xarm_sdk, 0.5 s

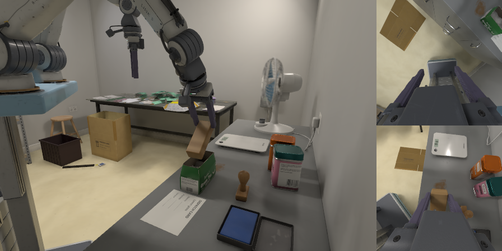R 785 -292 184, 37 37 -85, 71 -71 0, 44. L 612 23 317, 0 0 -100, 0 -100 0, 80. Camera 537 -877 351, 31 91 -27, 95 -32 0
right.set_servo_cartesian([785.0, -291.5, 184.0, 179.9, -31.5, 45.1])
right.set_gripper_position(470)
left.set_servo_cartesian([612.2, 22.9, 317.3, -180.0, 0.0, 0.0])
left.set_gripper_position(850)

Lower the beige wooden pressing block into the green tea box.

right.set_servo_cartesian([781.5, -294.8, 148.8, 179.8, -32.2, 45.2])
right.set_gripper_position(351)
left.set_servo_cartesian([612.1, 23.2, 317.5, -180.0, 0.0, 0.0])
